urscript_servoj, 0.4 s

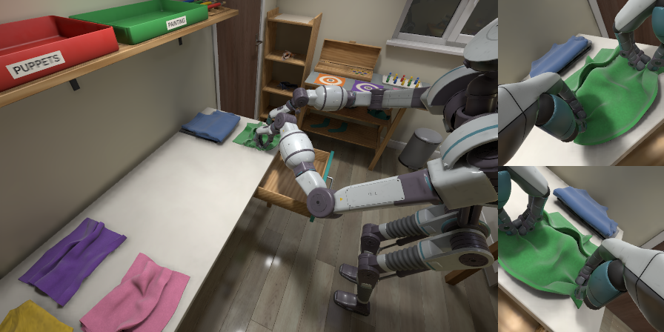R joints 62 52 -45 90 51 -54 17, 796 -358 821, 1 0 -100, 98 21 1, 2, tips 22 50 151, 29 72 154, 6 72 154. L joints 65 2 -50 81 10 -76 40, 795 -170 822, 2 -1 -100, -98 20 -2, 0, tips 21 -52 151, 28 -72 154, 6 -69 153. Torso joints 479. Base. Camera 459 843 1649, 28 -68 -68, -91 -42 4
servoj([1.0815, 0.9086, -0.7940, 1.5788, 0.8926, -0.9477, 0.3042]) # right
rq_move(251) # right
set_thumb([0.022, 0.050, 0.151]) # right
set_index([0.029, 0.072, 0.154]) # right
set_middle([0.006, 0.072, 0.154]) # right
servoj([1.1354, 0.0360, -0.8716, 1.4063, 0.1721, -1.3341, 0.6909]) # left
rq_move(255) # left
set_thumb([0.021, -0.052, 0.151]) # left
set_index([0.028, -0.072, 0.154]) # left
set_middle([0.006, -0.069, 0.153]) # left
set_torso([0.479])
set_base([0.000, 0.000, 0.0000])

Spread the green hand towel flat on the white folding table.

servoj([1.1040, 0.9232, -0.7813, 1.6086, 0.9118, -0.9940, 0.3091]) # right
rq_move(255) # right
set_thumb([0.026, 0.080, 0.137]) # right
set_index([0.029, 0.050, 0.145]) # right
set_middle([0.007, 0.061, 0.149]) # right
servoj([1.1561, 0.0319, -0.8557, 1.4362, 0.1854, -1.3882, 0.6800]) # left
set_thumb([0.026, -0.082, 0.137]) # left
set_index([0.029, -0.049, 0.145]) # left
set_middle([0.007, -0.060, 0.148]) # left
set_base([0.000, 0.000, 0.0002])
